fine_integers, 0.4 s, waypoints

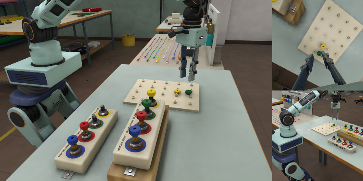R 652 33 972, 0 0 -100, -75 66 0, 34. Base. Camera 661 -720 1277, -26 85 -46, 96 27 -3
65244,3273,97198,12849,-28635,-28,3435,0,0,0

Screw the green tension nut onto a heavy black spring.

66453,5044,91333,16304,-26876,-36,3434,4,2,1
